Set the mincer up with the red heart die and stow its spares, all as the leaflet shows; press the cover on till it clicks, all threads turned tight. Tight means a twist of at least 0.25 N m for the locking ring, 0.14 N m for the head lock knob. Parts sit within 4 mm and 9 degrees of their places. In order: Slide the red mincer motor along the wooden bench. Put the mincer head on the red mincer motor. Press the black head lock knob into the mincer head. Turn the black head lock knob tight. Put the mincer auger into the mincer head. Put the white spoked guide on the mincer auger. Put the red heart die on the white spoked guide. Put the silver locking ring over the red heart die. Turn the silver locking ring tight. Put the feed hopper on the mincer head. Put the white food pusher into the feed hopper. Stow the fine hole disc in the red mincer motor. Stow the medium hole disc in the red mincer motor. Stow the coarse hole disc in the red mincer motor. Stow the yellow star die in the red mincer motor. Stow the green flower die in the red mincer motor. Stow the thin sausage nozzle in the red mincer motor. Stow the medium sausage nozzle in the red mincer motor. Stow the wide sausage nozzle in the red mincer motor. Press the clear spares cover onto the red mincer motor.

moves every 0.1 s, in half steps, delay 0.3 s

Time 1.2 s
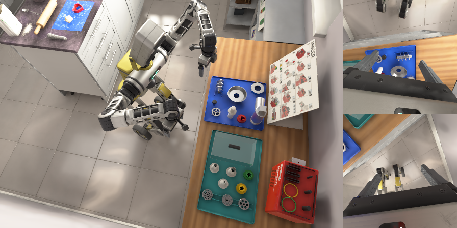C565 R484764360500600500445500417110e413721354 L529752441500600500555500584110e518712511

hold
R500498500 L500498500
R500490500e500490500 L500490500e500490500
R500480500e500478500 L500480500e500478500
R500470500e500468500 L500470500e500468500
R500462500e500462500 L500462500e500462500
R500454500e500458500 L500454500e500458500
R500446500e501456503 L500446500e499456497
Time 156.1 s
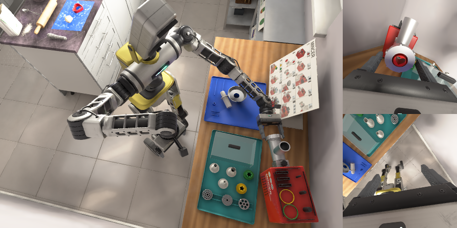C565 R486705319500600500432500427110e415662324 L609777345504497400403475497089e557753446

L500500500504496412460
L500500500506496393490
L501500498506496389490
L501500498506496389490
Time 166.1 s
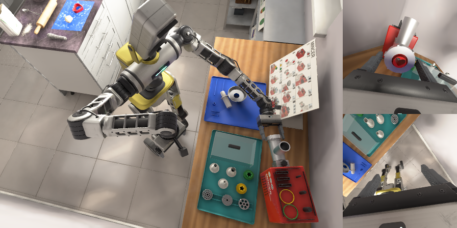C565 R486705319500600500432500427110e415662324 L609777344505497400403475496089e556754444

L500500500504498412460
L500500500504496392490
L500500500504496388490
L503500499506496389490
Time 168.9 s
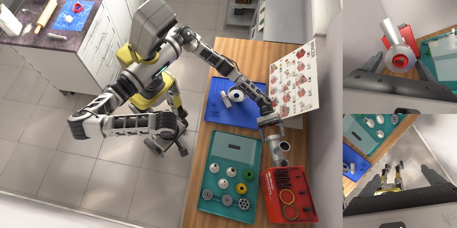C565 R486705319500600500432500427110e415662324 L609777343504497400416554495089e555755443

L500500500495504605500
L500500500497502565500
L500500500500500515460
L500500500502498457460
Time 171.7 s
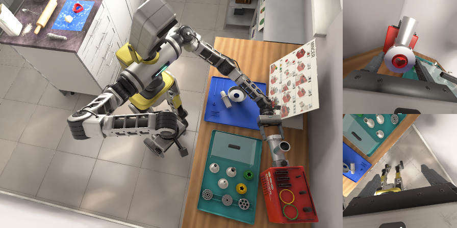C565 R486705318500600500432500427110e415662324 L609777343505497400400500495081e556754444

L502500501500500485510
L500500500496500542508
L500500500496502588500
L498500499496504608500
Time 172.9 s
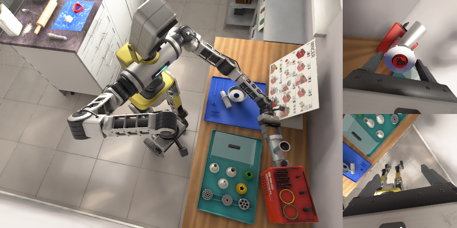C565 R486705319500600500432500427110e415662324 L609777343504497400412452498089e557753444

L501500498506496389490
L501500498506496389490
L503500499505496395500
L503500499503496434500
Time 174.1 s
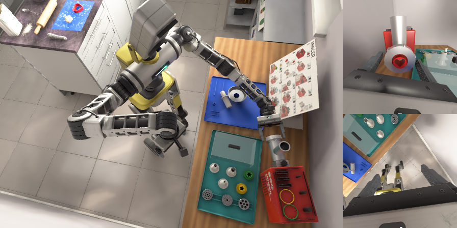C565 R486705318500600500432500427110e415662324 L609777343505497400401516495089e556754443

L500500500500500515460
L501500498502498457460
L501500498504496412460
L501500498505496391490
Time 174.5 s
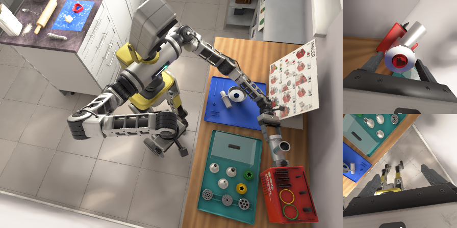C565 R486705319500600500432500427110e415662324 L609777343504497400414449498089e557753444

L501500498505496386490
L501500498506496389490
L501500498504496397500
L503500499503496435500
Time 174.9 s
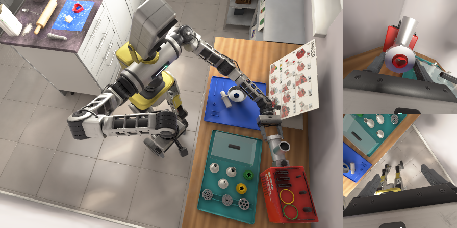C565 R486705319500600500432500427110e415662324 L609777343504497400400500496074e556753443

L503500499500498476500
hold
hold
L501500498497500547515
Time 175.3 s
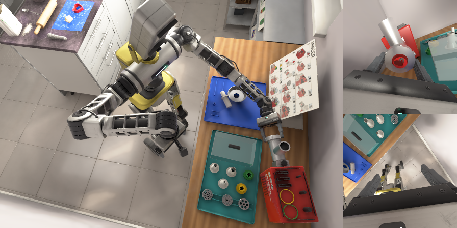C565 R486705319500600500432500427110e415662324 L609777343504497400423564495074e555754442

L501500498495502594500
L501500498494502611500
L500500500494502611500
L499500502494504611500e509492509
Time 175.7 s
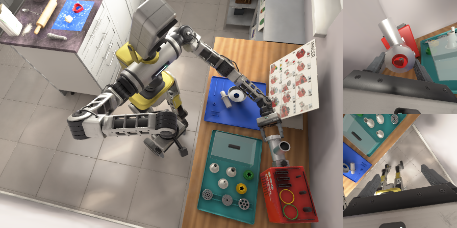C565 R486705319500600500432500427110e415662324 L609777343504497400417555495080e555754442

L499500502495504605500
L502500501497502565500
L500500500500500515460
L498500499502498457460
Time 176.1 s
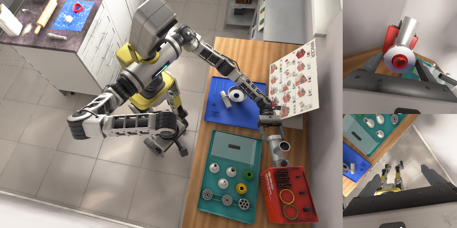C565 R486705319500600500432500427110e415662324 L609777343504497400403475497089e556753443

L500500500504496412460
L501500498505496391490
L501500498506496389490
L501500498506496389490
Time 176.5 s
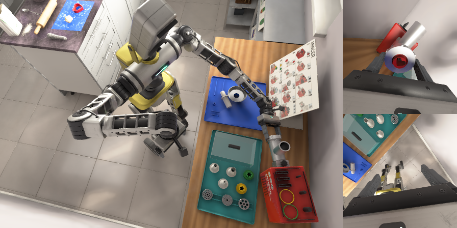C565 R486705318500600500432500427110e415662324 L609777343505497400412454497075e557753444

L503500499504496397500
L503500499503496435500
L503500499500498485514
L501500498496500542500
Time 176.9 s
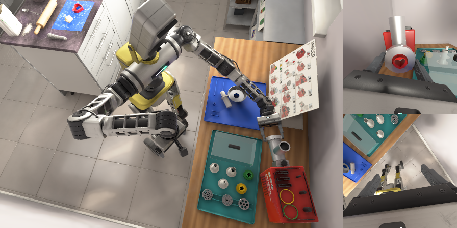C565 R486705319500600500432500427110e415662324 L609777343504497400409541495075e556754443

L501500498496502588500
L500500500496502608500
L499500502494502611500
L499502502494502611500
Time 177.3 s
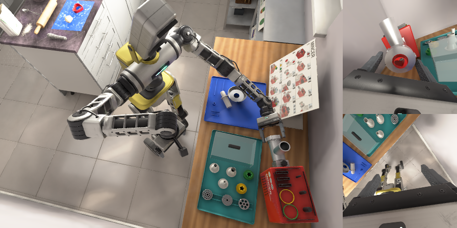C565 R486705319500600500432500427110e415662324 L609777343504497400416554495089e555754442

L500500500495504605500
L500498500495502566500
L500500500500500515460
L500502500502498457460
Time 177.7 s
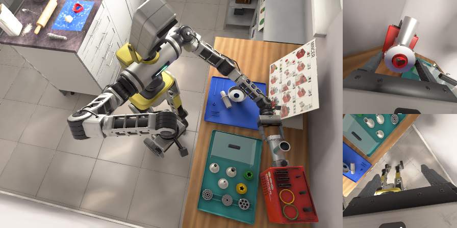C565 R486705319500600500432500427110e415662324 L609777343505497400401485496089e556754444

L501500498504498412460
L501502498507496391490
L501502498507496387490
L501500498506496389490
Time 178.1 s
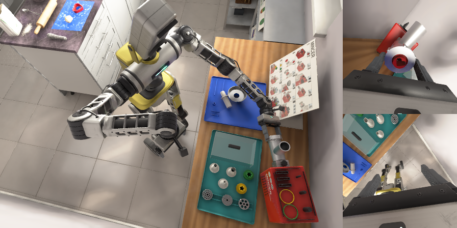C565 R486705319500600500432500427110e415662324 L609777343505497400408461497075e556753443

L501500498504496397500
L501500498503498435500
L501500498502498477500
hold
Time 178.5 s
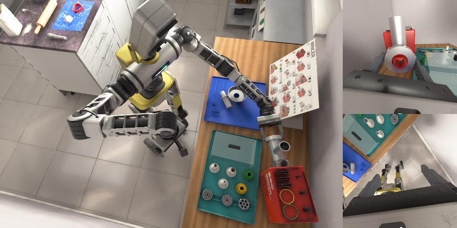C565 R486705319500600500432500427110e415662324 L609777343504497400409541495075e555754442

hold
L501500498497500547514
L501500498494502592500e508490501
L501500498494504611500
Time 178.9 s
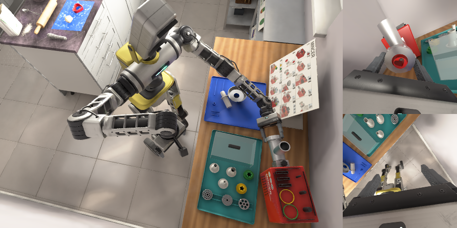C565 R486705319500600500432500427110e415662324 L609777343505497400424565495075e555755442

L502500501494504611500
L499502502494502611500
L499500502496502603500
L499500502497502565500
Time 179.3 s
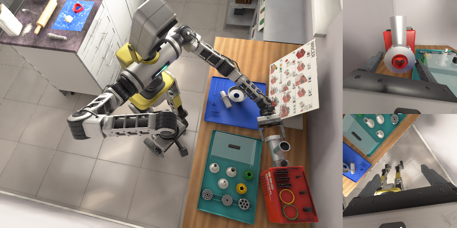C565 R486705318500600500432500427110e415662324 L609777342504497400404527495089e556753442

L500500500499502517460
L500500500502500466460
L501500498504498432460
L501500498502498446490
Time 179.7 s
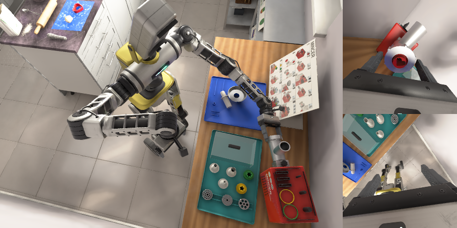C565 R486705319500600500432500427110e415662324 L609777343505497400414450497089e557753444

L501500498500498480490
L501500498499498497490
hold
hold
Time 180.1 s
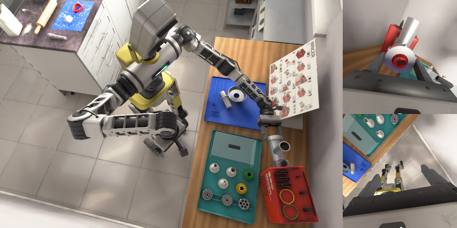C565 R486705319500600500432500427110e415662324 L609777343504497400402479496075e556753443

hold
hold
L501500498502498475500
L501500498503498455500
L501500498502498466500
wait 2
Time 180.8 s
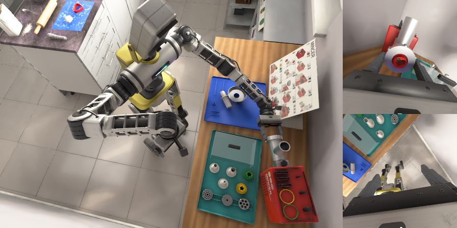C565 R486705319500600500432500427110e415662324 L609777343504497400401488496075e556753443

L501500498501498474500
L501500498501498452500
L501500498500498465500
hold
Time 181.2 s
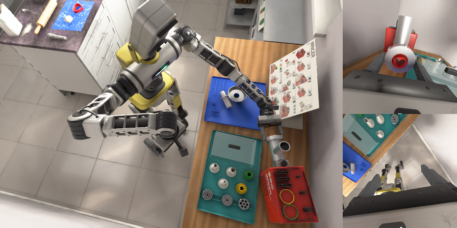C565 R486705319500600500432500427110e415662324 L609777343504497400400503496075e556753443

hold
L501498498501498474500
L501498498501496452500
L501498498502498466500
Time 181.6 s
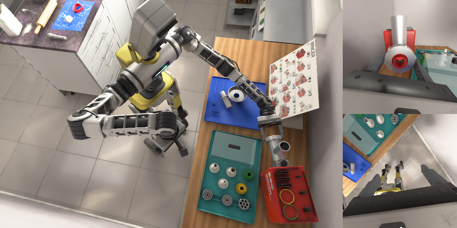C565 R486705319500600500432500427110e415662324 L609777343504497400403525495075e556754442

L501498498501498487500
L501500498499498497500
hold
hold
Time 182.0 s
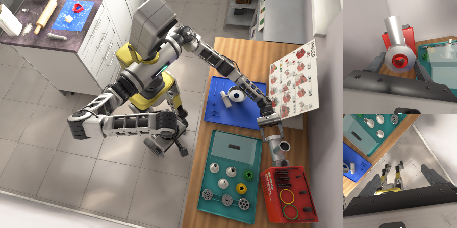C565 R486705319500600500432500427110e415662324 L609777343504497400411546495075e555754442

L501498498501498474500
L501498498501498454500
L501498498500498465500
hold
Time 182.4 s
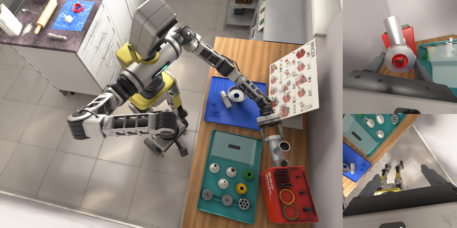C565 R486705319500600500432500427110e415662324 L609777343504497400412547495075e555754442

hold
L501498498498498504500
L501498498498500514500
L501498498497500527500
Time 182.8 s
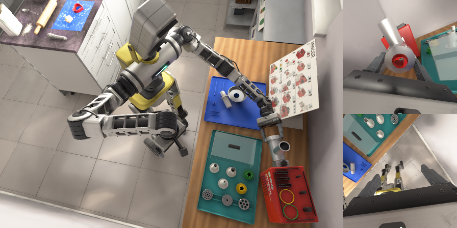C565 R486705319500600500432500427110e415662324 L609777343504497400423564495075e555754442

L501500498497500536500
L500500500499500537490
L500500500497500536490
L500502500498500534490
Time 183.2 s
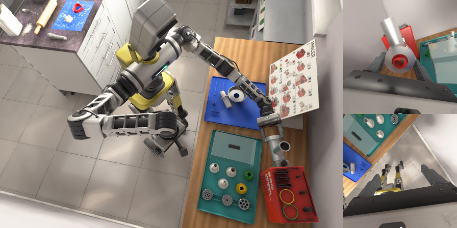C565 R486705319500600500432500427110e415662324 L609777343504497400416554495074e555754442

L501500498499500532500
L501500498498500523500
L501500498499500517518
hold
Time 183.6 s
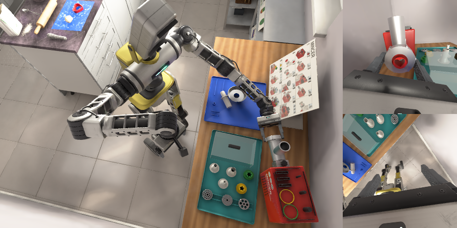C565 R486705319500600500432500427110e415662324 L609777343505497400405531495074e555754443

L499502502502500501500
L500504504512504488500
L502506510524508476500
L503504512534510467500
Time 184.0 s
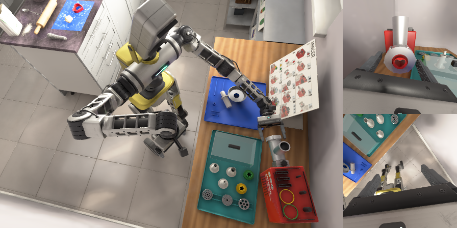C565 R486705318500600500432500427110e415662324 L609777342505497400402521495092e556754442

L504506515537512466482
L510500513529510474500
L514498508519506482488
L514496504509502489500
